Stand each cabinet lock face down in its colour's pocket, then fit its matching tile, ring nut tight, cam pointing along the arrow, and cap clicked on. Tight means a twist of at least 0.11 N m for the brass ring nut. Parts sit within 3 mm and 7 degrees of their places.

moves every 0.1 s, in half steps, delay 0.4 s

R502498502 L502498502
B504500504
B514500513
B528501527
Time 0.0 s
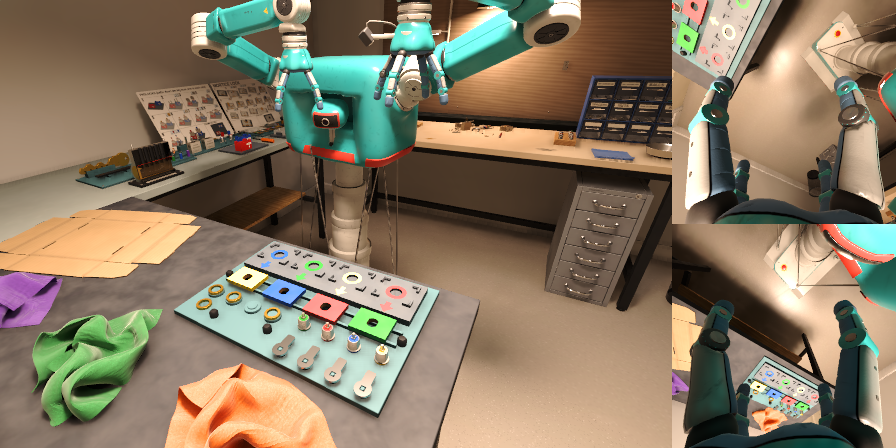C527 R476532484500600500577500436126t500427623i572500623m500572623r428500623e414491519 L537523430499600500423500563126t500573623i573500623m500427623r427500623e605487444

R497500493 L497500493 B540501539
L499500494 B550502548
B557503555
B560504555
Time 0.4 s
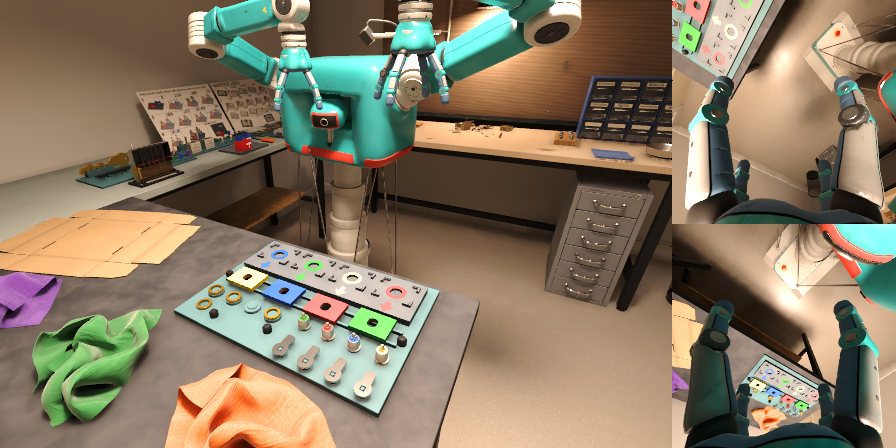C527 R475531481500600500579500438126t500427623i572500623m500572623r428500623e412491516 L537522428499600499421500562126t500573623i573500623m500427623r427500623e604487443

B559505550
B555506543
B547507529
B535508513
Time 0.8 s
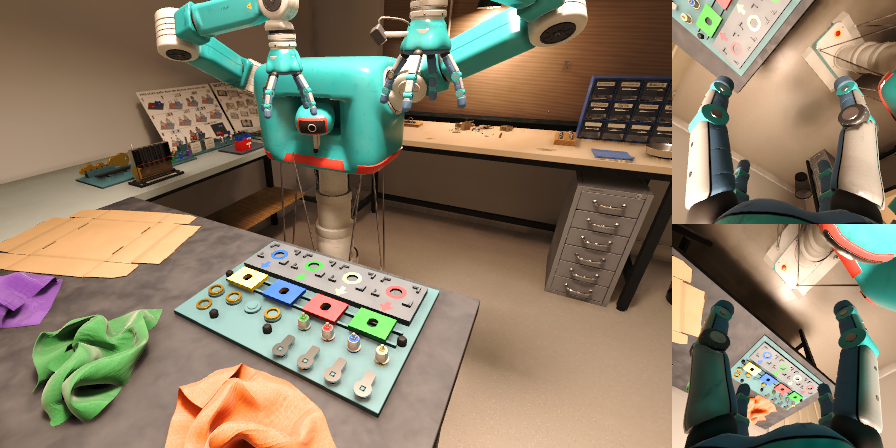C527 R471532458500600500587500451126t500427623i572500623m500572623r428500623e405491487 L541522415499600499413500549126t500573623i573500623m500427623r427500623e605487441

B522509498
hold
L500494508
hold
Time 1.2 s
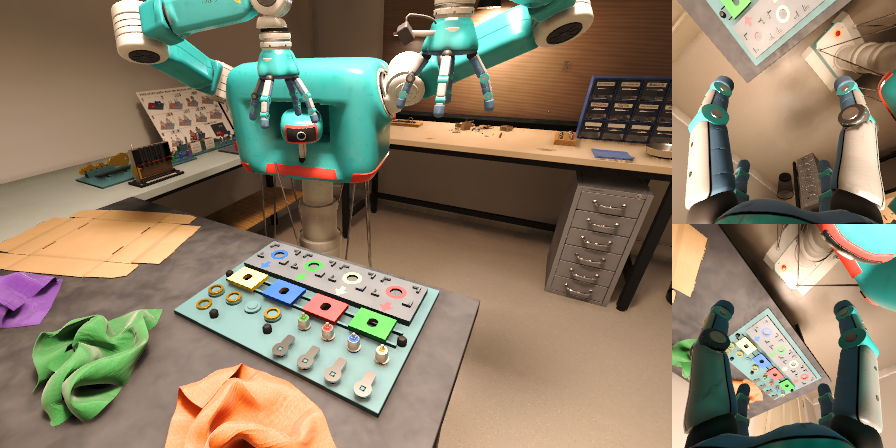C527 R472532435500600501594500466126t500427623i572500623m500572623r428500623e402491450 L548523404499600500406500534126t500573623i573500623m500427623r427500623e607487441

hold
hold
hold
hold
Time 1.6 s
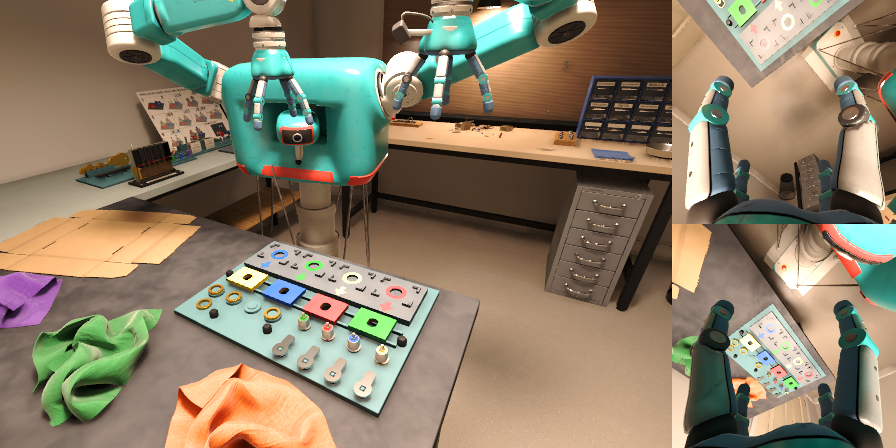C527 R470532432500600500593500464126t500427623i572500623m500572623r428500623e400490446 L545522400499600499407500536126t500573623i573500623m500427623r427500623e605487435

hold
hold
B500500500
R500502502e501512496 L500502502e501510496
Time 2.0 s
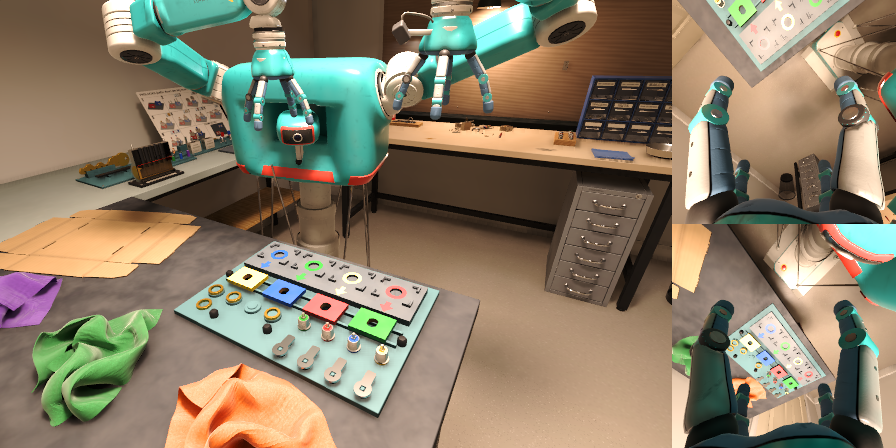C527 R470532432500600501593500464126t500427623i572500623m500572623r428500623e400491446 L545522400499600499407500536126t500573623i573500623m500427623r427500623e605487435

R502514502e502538490 L500516502e500530488
R500532498e503560486 L498534500e501550486
R498546498e503570486 L498546498502502500500e501562486
R500552502e501574486 L500552500e502564488
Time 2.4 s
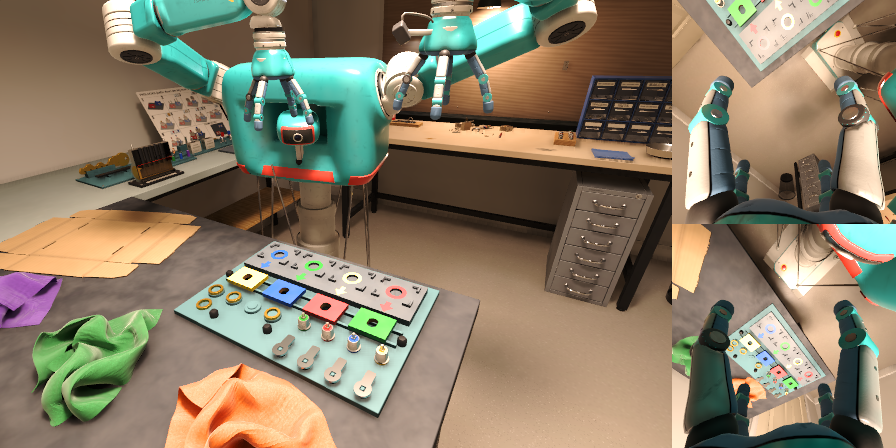C527 R470532432500600501593500464126t500427623i572500623m500572623r428500623e400491446 L545523400499600499407500536126t500573623i573500623m500427623r427500623e605487436

R502550502500500500500e503568486 L502550502e504560491
R502540500e502556490 L502540502e502552492
R500534500e502550492 L500536502e501548494
R500536502e502552490 L500536502e501550494
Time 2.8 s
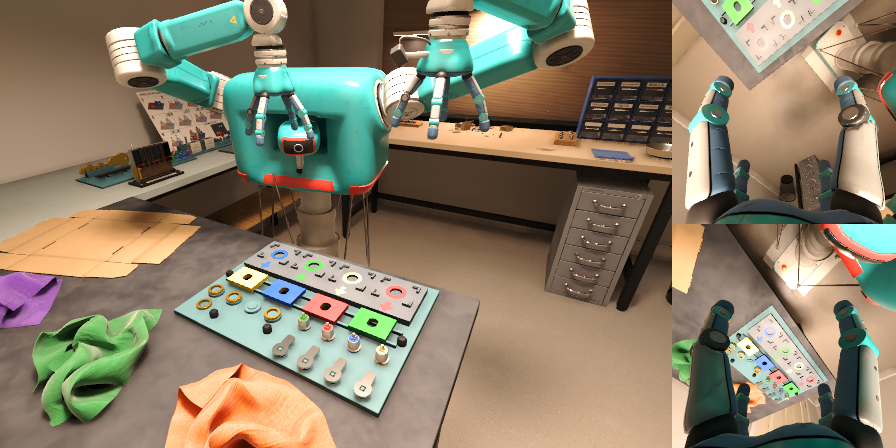C527 R470540432500600501593500464126t500427623i572500623m500572623r428500623e400502443 L545531400500600500407500536126t500573623i573500623m500427623r427500623e605496433

R502536502e504552491 L502536502e501552494
R502524502e506546491 L502526502500500502500e500550492
Re505526495 Le498532491
R499498504
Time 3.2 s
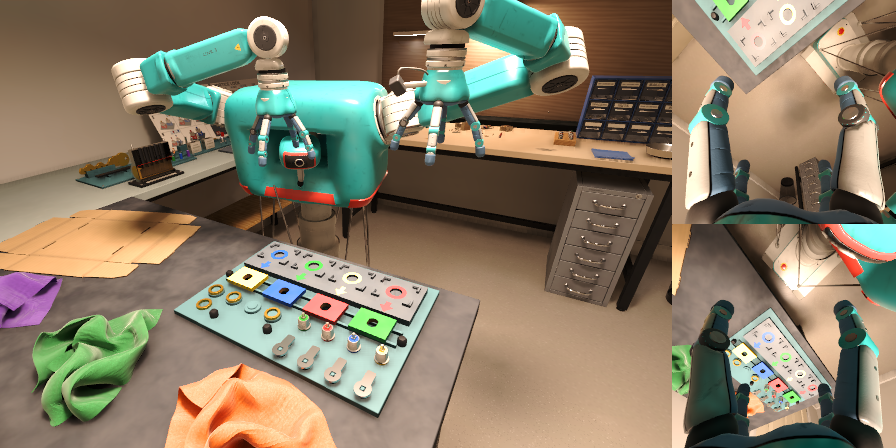C527 R470550432500600501593500464126t500427623i572500623m500572623r428500623e401515441 L545541400500600499407500536126t500573623i573500623m500427623r427500623e605508431

L499496504
hold
hold
hold
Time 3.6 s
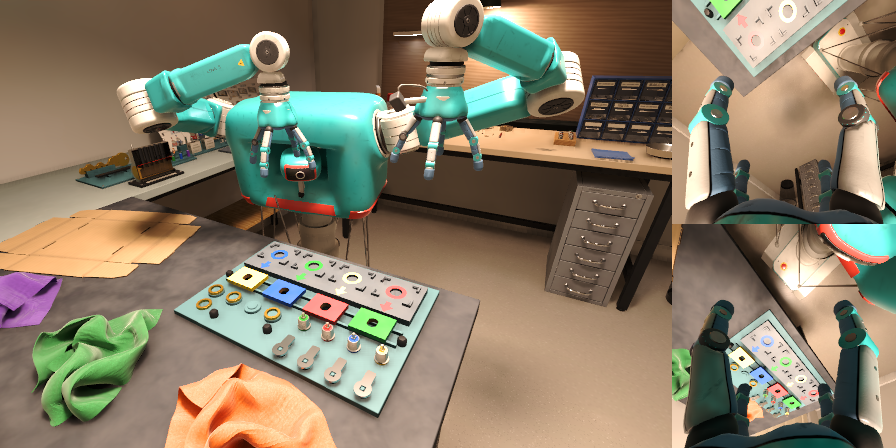C527 R470555432500600501593500464126t500427623i572500623m500572623r428500623e402524439 L545545400499600499407500536126t500573623i573500623m500427623r427500623e605518429

Li503500499r497500499
Li511500495r489500495
Li515500492r485500492
Li518500488r482500488
Li514500490r486500490
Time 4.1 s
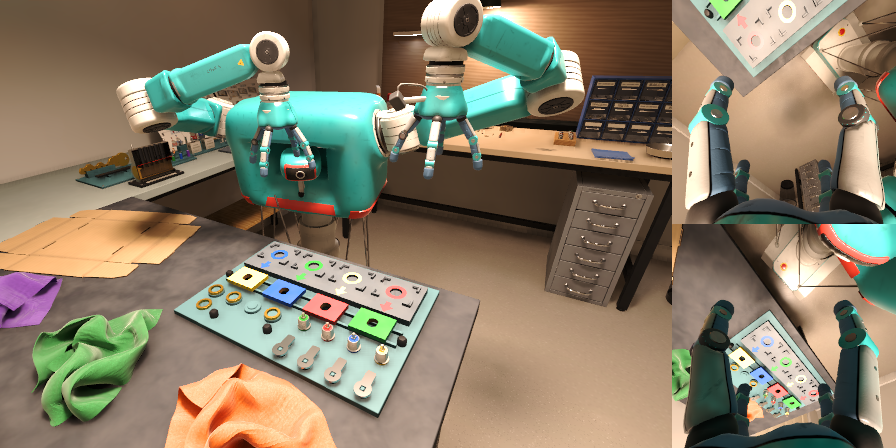C527 R470555432500600501593500464126t500427623i572500623m500572623r428500623e402524439 L545545400499600499407500536126t500573623i573500623m500427623r427500623e605518429

hold
Li506500495r494500495
hold
Rt500503500i497500500m500497500r503500500 Lt500497500m500503500
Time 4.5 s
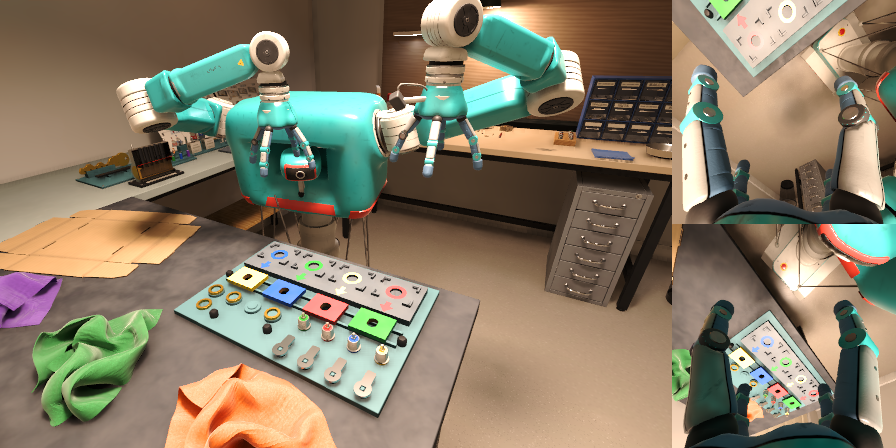C527 R470555432500600501593500464126t500427623i572500623m500572623r428500623e402524439 L545546400499600499407500536126t500573623i588500615m500427623r412500615e605518429

R492500498500498500500t500512500i489500500m500489500r511500500 L498500498500498500500t500488500m500512500
R483502495500494500500i488500500m500488500r512500500e483492505 L493504495500496500500t500488500m500512500
R464506487500488500500t500510499i489500499m500489499r511500499e463484511 L486510487500494500500t500489500m500511500
R447510481498484502500t500507499i490500499m500490499r510500499e443478519 L479514482500492500500t500493500m500511500
R432516474500478502500t500506500i489500500m500489500r511500500e431474527 L472518476500490500500t500494500m500511500
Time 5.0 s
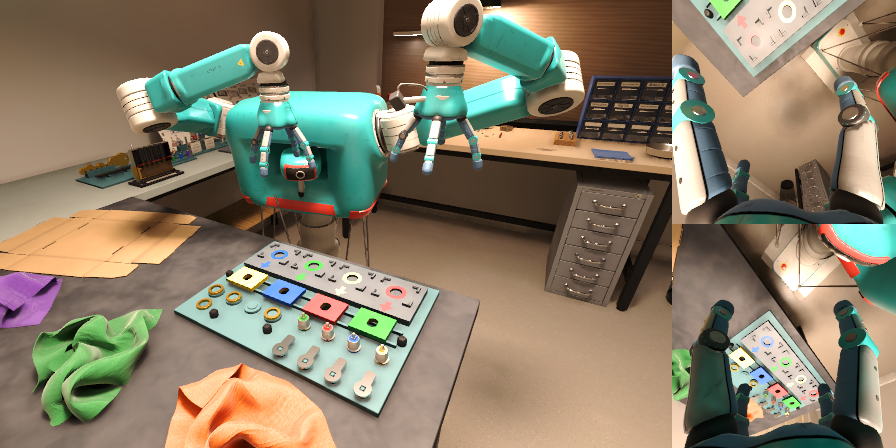C527 R470555432500600501593500464126t500428623i572500623m500572623r428500623e402524439 L545545400499600499407500536126t500572623i596500608m500428623r404500608e605518429

R422516471500474500500t500505500i488500500m500488500r512500500e426472534 L469522472502488500500t500495500m500511500
R416516469500474500500t500505500i488500500m500488500r512500500e424494532 L469524470500486500500t500495500m500511500
R414518471500474502500t500507500i488500500m500488500r512500500e434514526 L469524472500486500500t500494500m500511500
R414520469500472502500t500508500i488500500m500488500r512500500 L467524471500488500500t500493500m500511500
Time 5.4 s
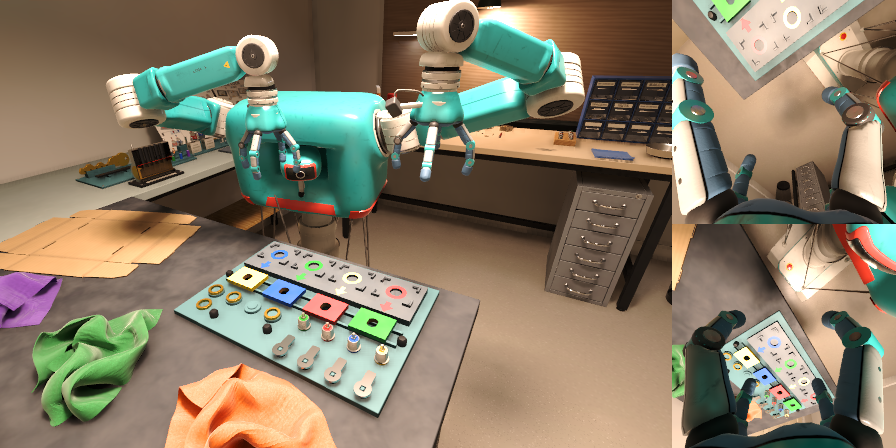C527 R462557429500600500596500472103t500441623i558500623m500558623r442500623e394522441 L542548397499600499405500531103t500558624i597500608m500442624r403500608e603519426

R415518467500472500500t500509500i488500500m500488500r512500500 L467524469500488502500t500492500m500512500
R414518469500474500500t500509500i488500500m500488500r512500500 L467524469500486502500t500492500m500512500
R416516471500474502500t500510500i488500500m500488500r512500500 L469522472500486500500t500492500m500513500
R426514473498476502500t500512500i489500500m500489500r511500500 L469522472500486500500t500489500m500513500
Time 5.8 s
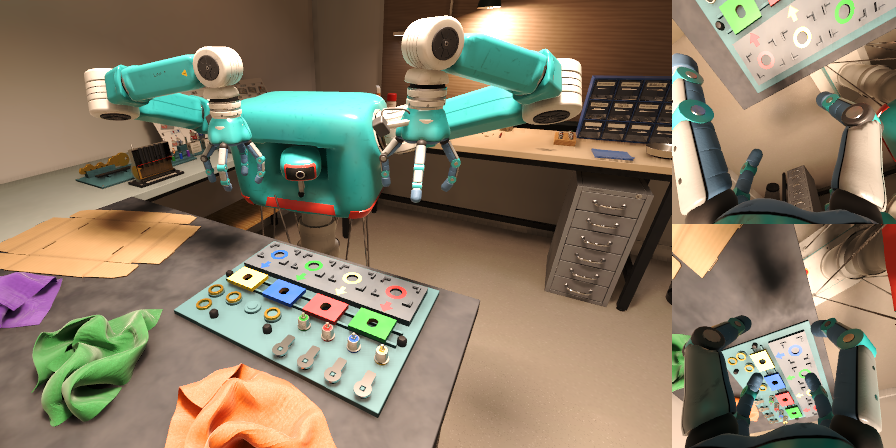C527 R444561422499600500600501491083t500448623i544500623m500544623r456500623e378520448 L535553390500600500402500522083t500552624i597500608m500455624r403500608e598521418

R438512476498480502500t500512500i495500500m500495500r505500500 L469524470500486500500t500488500m500513500
R454508483500484502500t500512500i495500500m500495500r505500500 L469524470500488500500t500487499m500506499
R469506490500490500500t500505500i497500499m500497499r503500499 L469524472500488500500t500487499m500506499
R483502495500494500500t500508497i485500494m500485494r515500494 L469524472500486500500t500487500
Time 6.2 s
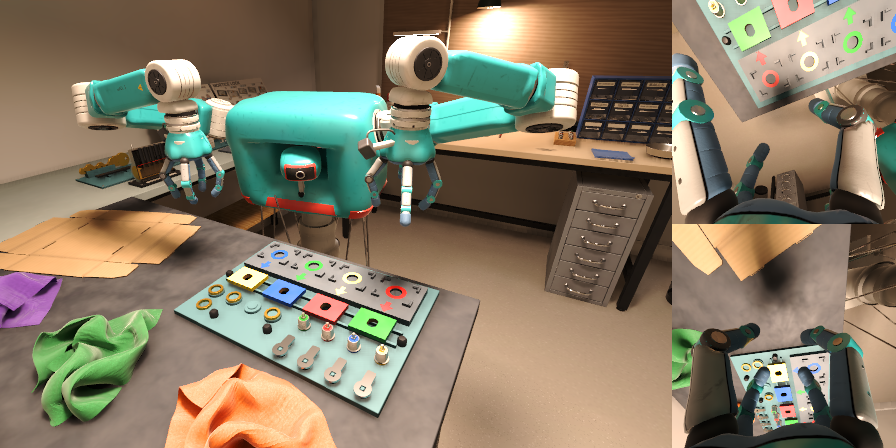C527 R425566415499600500599501512059t500459623i531500623m500531623r469500623e366526453 L528559383499600500401499512061t500542624i597500608m500468624r403500608e592524410

R492498498t500504500i499500500m500499500r501500500 L467522469500486500500t500496498i499500501m500510496r501500501
Rt500507498i491500497m500491497r509500497 L467522469500486502500t500499500m500501500
R500498502t500499502i506500503m500506503r494500503 L467524471500486502500t500496499m500504499
Rt500500501 L469524472500488500500t500488496i496500503m500512495r504500503
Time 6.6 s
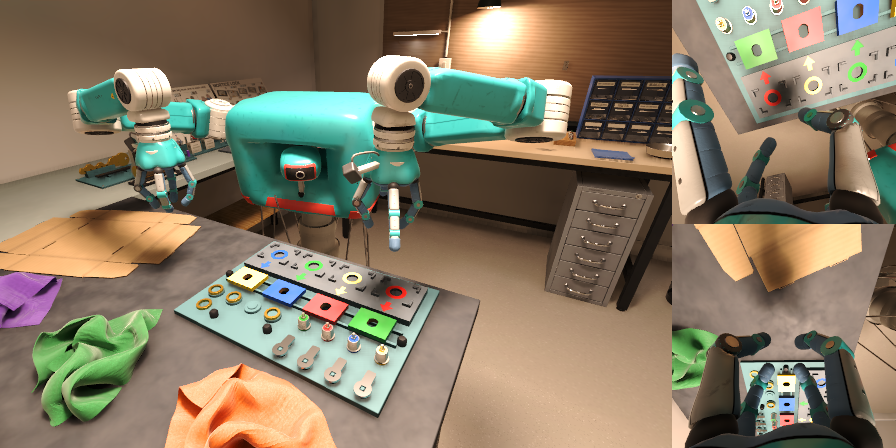C527 R414568411499600500597501524038t500472623i524500623m500524623r476500623e361530457 L521565376499600500400499502035t500528623i597500608m500479623r403500608e586527403

L469524472500488500500t500497500i500500499m500498501r500500499
L469522470498486500500t500497499i499500501m500505498r501500501
L469522472500486500500t500504503i503500498m500492504r497500498
Rr499500500 L467524471500486500500m500494502
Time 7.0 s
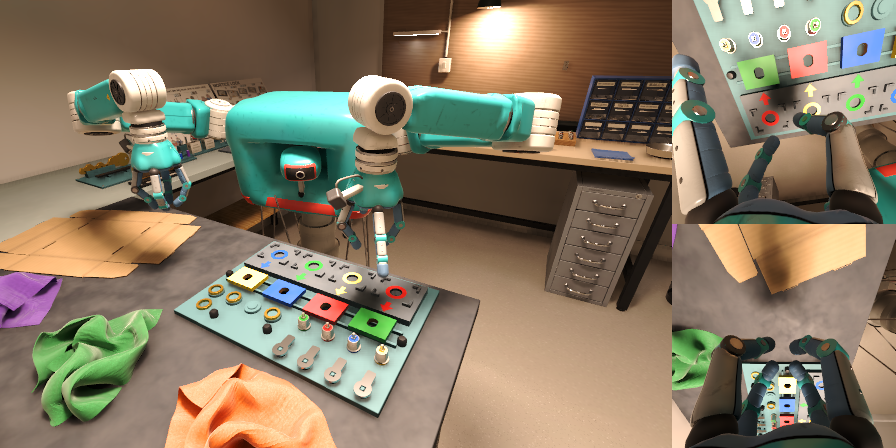C527 R413568410499600500597501525026t500478622i517500621m500517621r483500621e360530457 L514571369499600500400499491025t500522623i596500609m500484622r404500609e579530398

L467524471500488500500
L467524469500488502500
L469524472500486502500
L472524474500488500500
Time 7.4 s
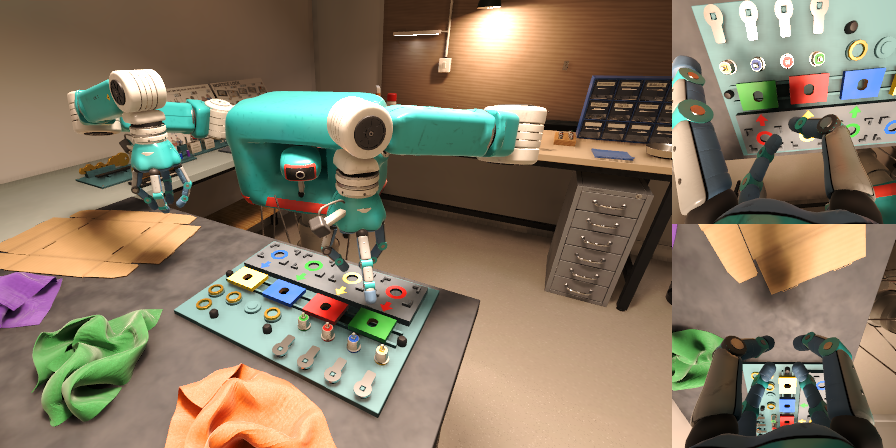C527 R413568410499600500597501525032t500477623i523500623m500523623r477500623e360530457 L507576362499600500402499482015t500516622i595500609m500488621r405500609e571534393

L476522479500490500500
L483522484498492500500
L490522490
L495516495500498500500
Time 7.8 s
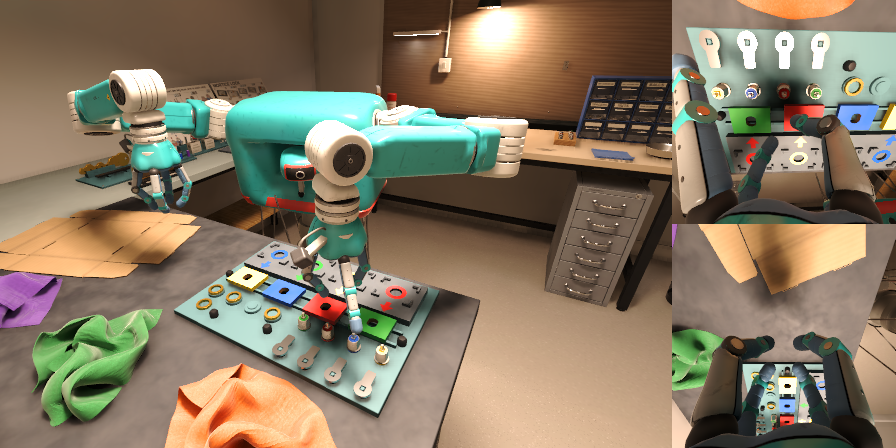C527 R413568410499600500597501525033t500477623i523500623m500523623r477500623e360530457 L500582354498600500404499472023t500518623i597500608m500482623r403500608e563537390

L496508499
L498502502
hold
hold
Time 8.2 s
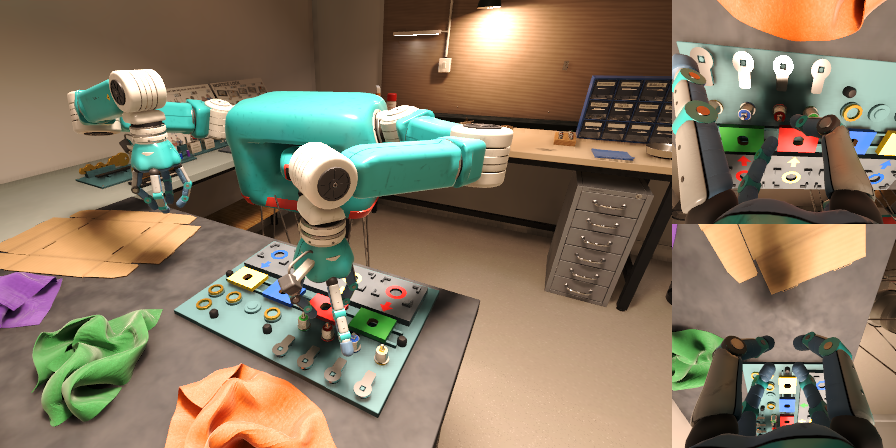C527 R413568410499600500597501525033t500477623i523500623m500523623r477500623e360530457 L496588350499600500406499466024t500518623i597500608m500481623r403500608e557540388

hold
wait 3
R502494502 L502494502
L502492502
hold
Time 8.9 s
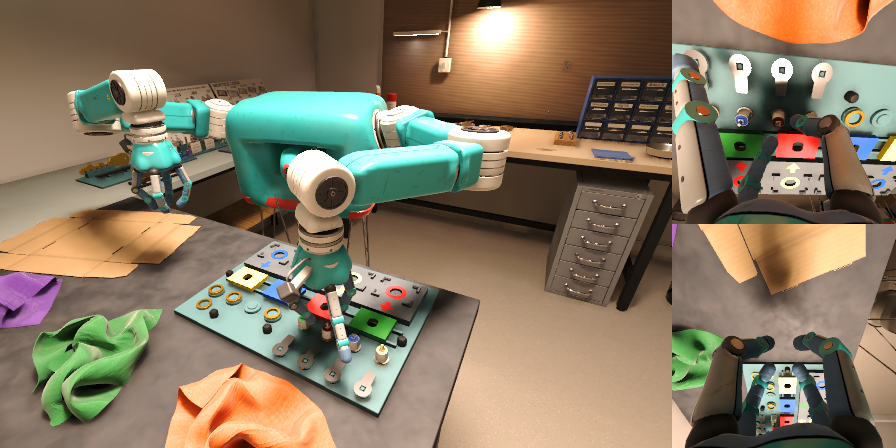C527 R413568410499600500597501525033t500477623i523500623m500523623r477500623e360530457 L496589350499600500406499466024t500518623i597500608m500481623r403500608e557541388

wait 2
L506502499496500497500
L511508498495500495500
L508512500497500495500
L504514501
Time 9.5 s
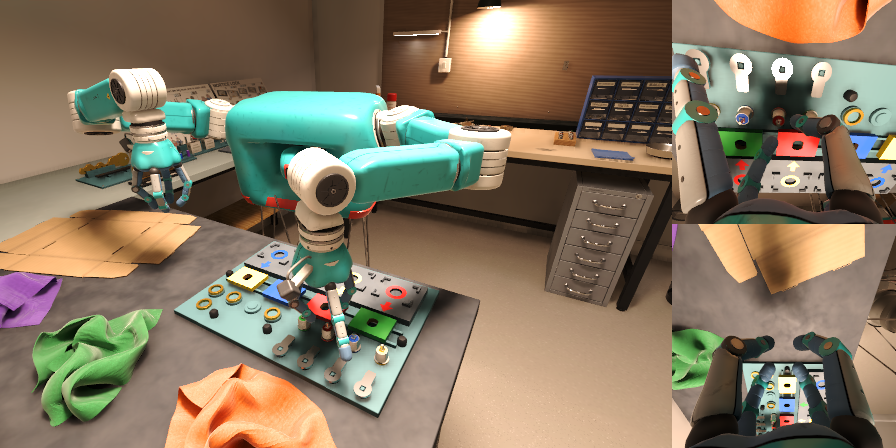C527 R413568411499600500597501525033t500477623i523500623m500523623r477500623e360530457 L496589350499600500406499466024t500518623i597500608m500481623r403500608e557541388

L500520502498500500500
L500524502
L502520502
L502512500
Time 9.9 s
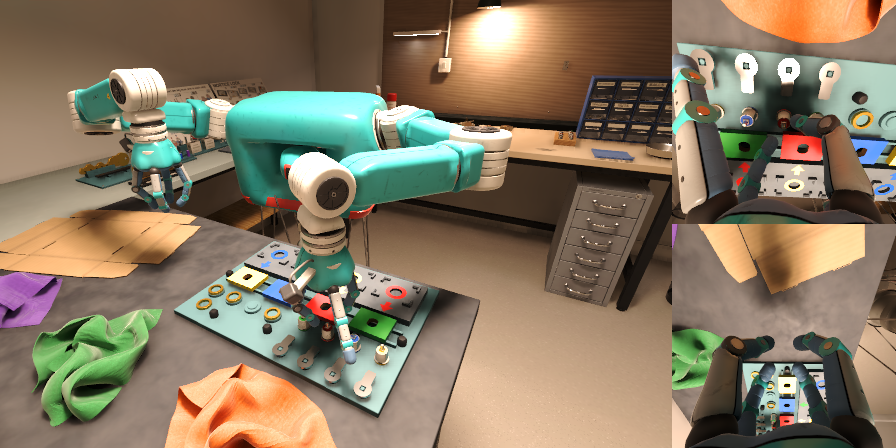C527 R413568411499600500597501525033t500477623i523500623m500523623r477500623e360530457 L497590349502600498406501466024t500518623i597500608m500481623r403500608e557541388

hold
L500498502
L500498502t500495500m500504500
Lt500494500
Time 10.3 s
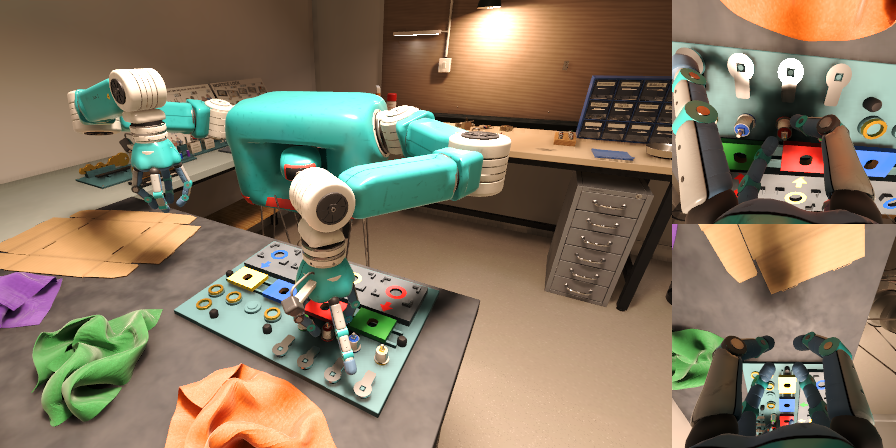C527 R413568410499600500597501525033t500477623i523500623m500523623r477500623e360530457 L497596349502600497406501466024t500518623i597500608m500481623r403500608e558543388

Lm500504500
Lt500494500m500505500
Lt500497498m500505498
Lt500492495i498500502m500512493r502500502
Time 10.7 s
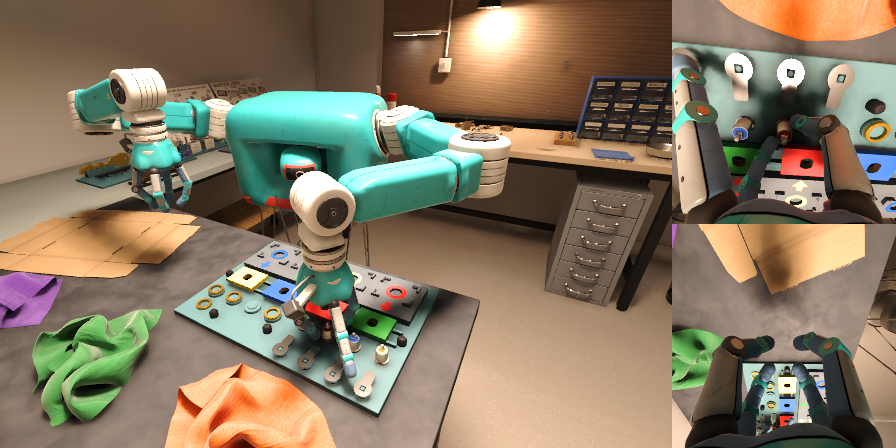C527 R413568411499600500597501525033t500477623i523500623m500523623r477500623e360530457 L497596349502600497406501466022t500518623i597500608m500482623r403500608e557544388

Lt500487492i495500505m500519489r505500505
Lt500486492i493500505m500519489r507500505
Li494500505r506500505
Li495500504r505500504
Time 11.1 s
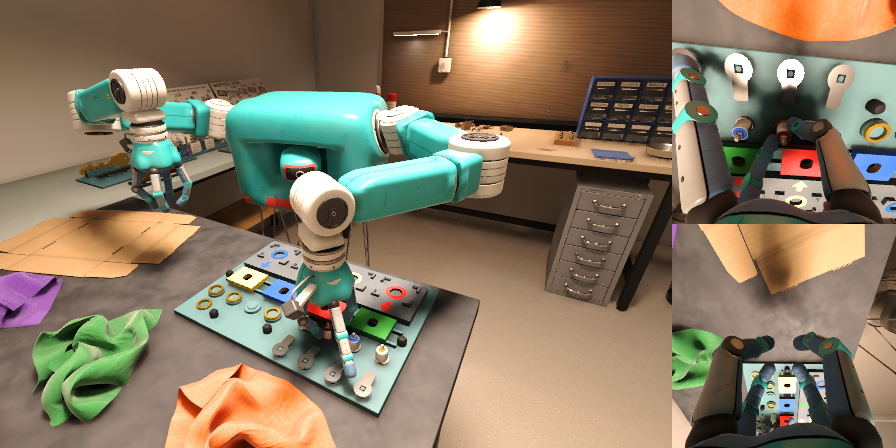C527 R413568411499600500597501525033t500477623i523500623m500523623r477500623e360530457 L497596349502600497406501466015t500513624i597500608m500484624r404500608e557544388

Li494500504r506500504
hold
hold
L502484502i495500503r505500503
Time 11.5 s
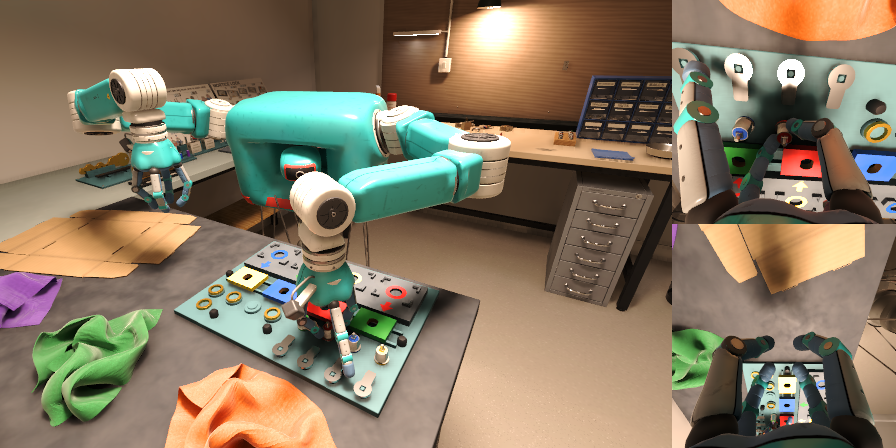C527 R413568411499600500597501525033t500477623i523500623m500523623r477500623e360530457 L497597349502600497406501466013t500512623i590500614m500486622r410500614e558544388

L502468502i494500503r506500503
L503452505
L508446510i496500502r505500502
L524464521i496500502r505500502
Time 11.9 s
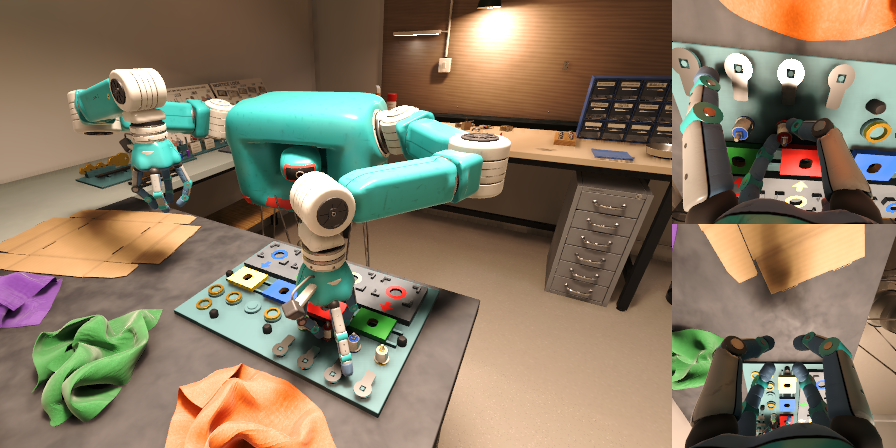C527 R413568411499600500597501525033t500477623i523500623m500523623r477500623e360530457 L497596349502600497406501466013t500512623i584500618m500486622r415500617e558544388

L541484532
L559496544
L571496553
L574496557
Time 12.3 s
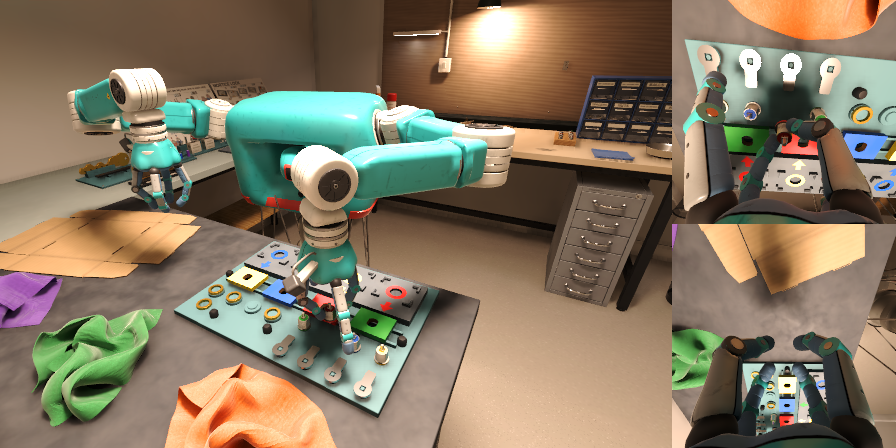C527 R413568411499600500597501525033t500477623i523500623m500523623r477500623e360530457 L499587351502600497406500466013t500512623i578500620m500486622r422500620e559540389

L572498557
L566504550
L555512541
L539520530e535492527
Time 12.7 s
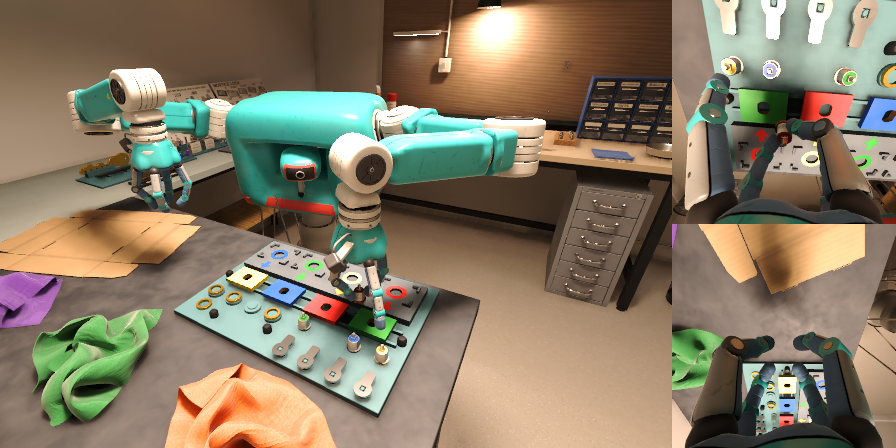C527 R413568411499600500597501525033t500477623i523500623m500523623r477500623e360530457 L512587361502600497406500466013t500512623i576500622m500486622r425500621e573538394

L527524519
L516518511
L507512507
hold
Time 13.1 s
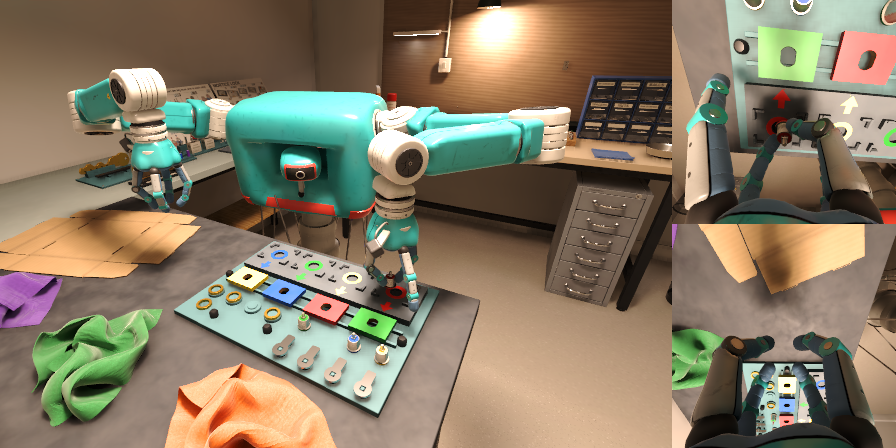C527 R413568411499600500597501525033t500477623i523500623m500523623r477500623e360530457 L525589371501600497406500466013t500512623i576500622m500486622r425500622e588536403

hold
L502496500
hold
hold
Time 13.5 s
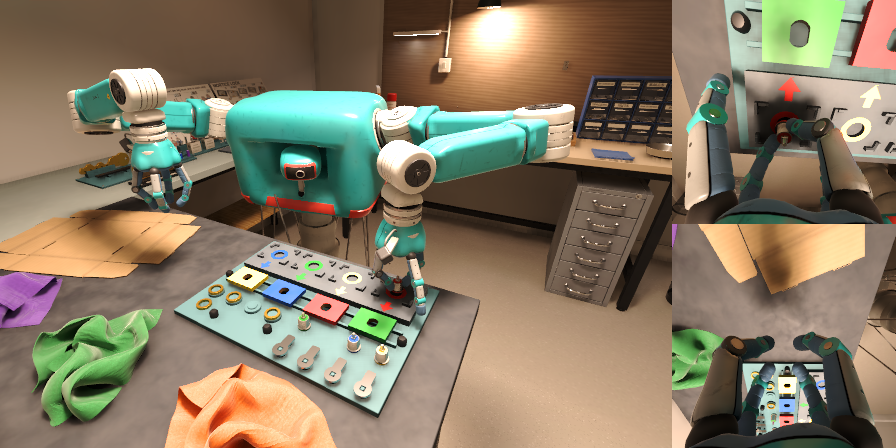C527 R413568410499600500597501525033t500477623i523500623m500523623r477500623e360529457 L528593373501600498406501466013t500512623i576500622m500486622r425500622e591535406

hold
L500502502500498500500
L497506504500496502500
L497508504
L500506502
hold
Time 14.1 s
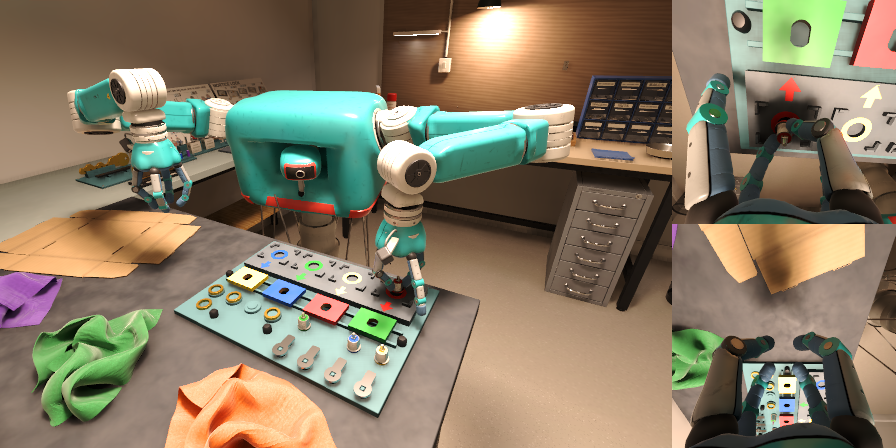C527 R413568411499600500597501525033t500477623i523500623m500523623r477500623e360529457 L528593373501600498406501466013t500512623i576500622m500486622r425500622e591536406

L502500502
hold
hold
hold
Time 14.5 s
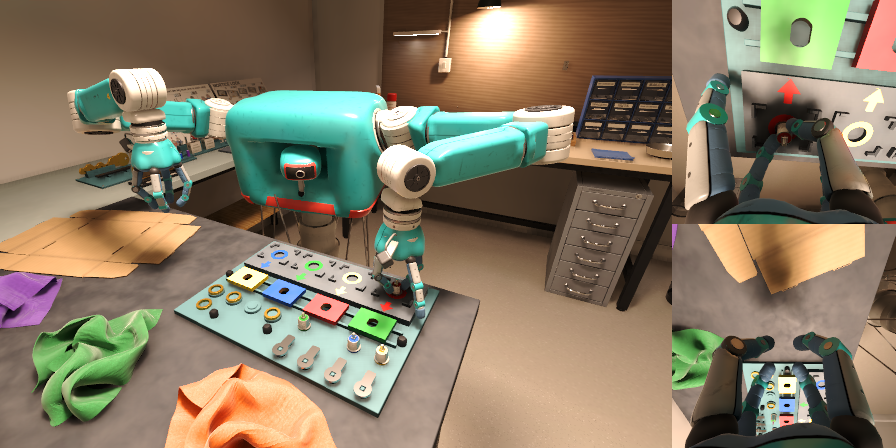C527 R413568411499600500597501525033t500477623i523500623m500523623r477500623e360529457 L527595374501600497406500465013t500512623i576500622m500486622r425500622e591536406

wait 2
Lt500493497m500510496
L500496502t500501500m500501500
Lt500502500m500499500
Lt500503500m500497500
Lt500503499m500496499
Lt500503500i501500499r499500499
L502496500t500503500i507500497m500498500r493500497
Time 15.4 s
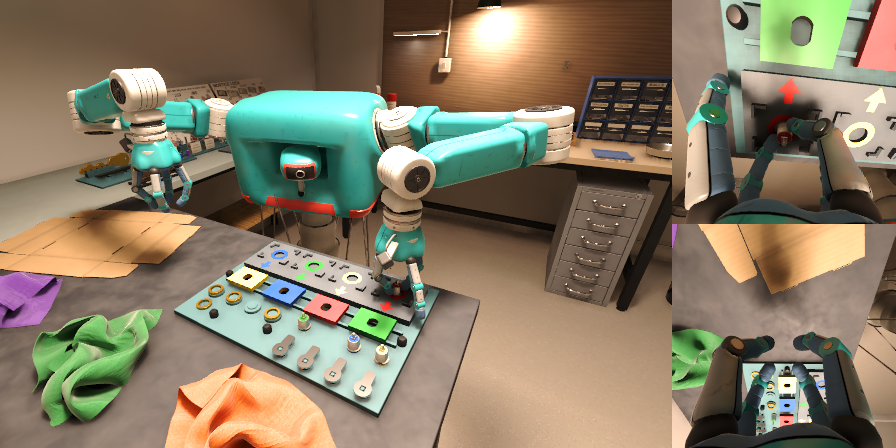C527 R413568411499600500597501525033t500477623i523500623m500523623r477500623e360529457 L527595374501600498407500465015t500514623i576500622m500485623r425500622e592536406

Lt500503500i512500493r486500493
Li512500493r487500493
Li513500491r488500492
L500494502t500505500i510500492m500495500
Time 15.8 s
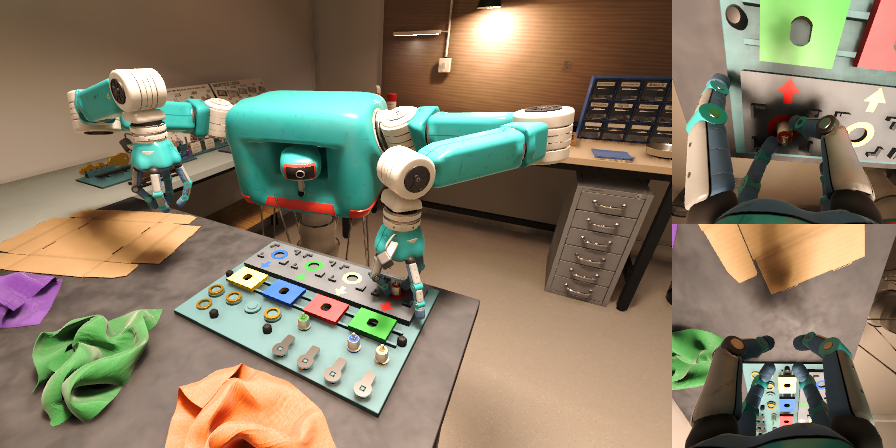C527 R413568411499600500597501525033t500477623i523500623m500523623r477500623e360529457 L527595374501600498406500465022t500517623i576500622m500482622r424500621e591536406

L500482502t500513500i507500494m500487500r493500494
L500468502t500520500i503500497m500479500
L496460501498504500500i502500498
L486462499500512500500t500510500i502500498m500488500
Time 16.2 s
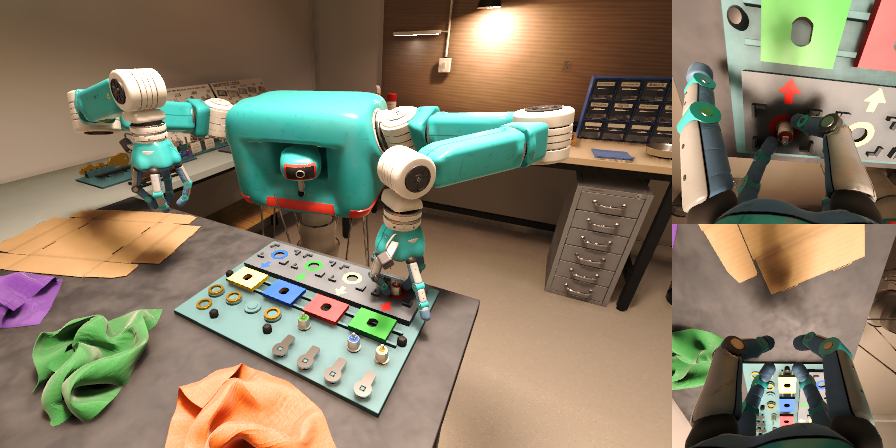C527 R413568411499600500597501525033t500477623i523500623m500523623r477500623e360529457 L527595374501600498406500465025t500520623i591500613m500481623r410500613e592536406

L465476493500528500500
L444490485500546498500i502500498
R500498502 L421498478500564498500i505500496
L407500476500576500500
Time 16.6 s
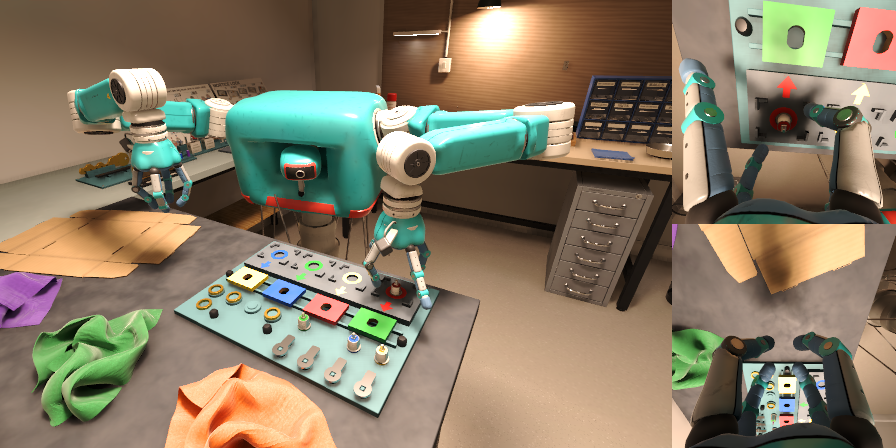C527 R413568411499600500597501525033t500477623i523500623m500523623r477500623e360529457 L526589374501600497406500467062t500538623i592500612m500463623r405500609e591534406

L410506478500572500500e415516457
L424510483500562500500e428508470
L445518487500546500500e445514479
L463522491498530500500
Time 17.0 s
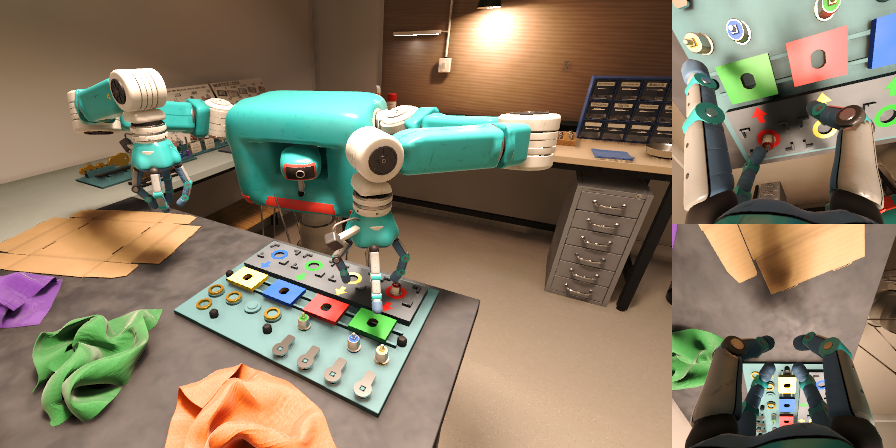C527 R413568411499600500597501525033t500477623i523500623m500523623r477500623e360529457 L512587369501600498400501506067t500540623i592500612m500460623r404500609e581537398

L480520496498516500500
L490510498500508502500
L498504502
hold
